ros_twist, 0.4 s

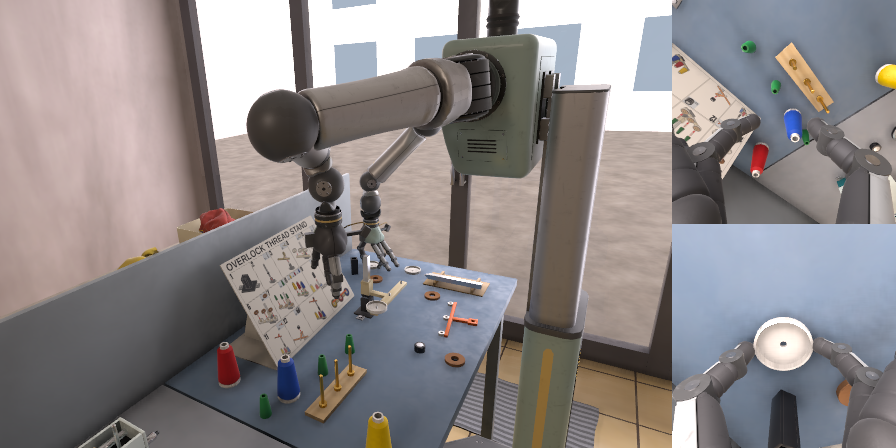R 535 -301 18, 0 0 -100, -97 26 0, 56, tips 0 -38 145, 23 102 129, 0 35 147, -23 102 129. L 322 298 247, -1 0 -100, -71 70 0, 46, tips 0 32 144, 23 -103 129, 0 -31 146, -23 -100 132. Base. Camera -169 1039 701, 51 -80 -33, -85 -52 -5

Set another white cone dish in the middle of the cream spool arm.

right_twist: {linear: {x: 0.000, y: 0.000, z: 0.022}, angular: {x: 0.00, y: 0.00, z: 0.00}}
right_gripper: {position: 0.037}
right_thumb: {thumb_x: 0.000, thumb_y: 0.031, thumb_z: -0.006}
right_index: {index_x: 0.000, index_y: -0.021, index_z: 0.018}
right_middle: {middle_x: 0.000, middle_y: -0.044, middle_z: -0.011}
right_ring: {ring_x: 0.000, ring_y: -0.019, ring_z: 0.016}
left_twist: {linear: {x: 0.000, y: 0.000, z: 0.000}, angular: {x: 0.00, y: 0.00, z: 0.00}}
left_gripper: {position: 0.046}
left_thumb: {thumb_x: 0.000, thumb_y: 0.000, thumb_z: 0.000}
left_index: {index_x: 0.000, index_y: 0.000, index_z: 0.000}
left_middle: {middle_x: 0.000, middle_y: 0.000, middle_z: 0.000}
left_ring: {ring_x: 0.000, ring_y: 0.000, ring_z: 0.000}
cmd_vel: {linear: {x: 0.000, y: 0.000}, angular: {z: 0.000}}
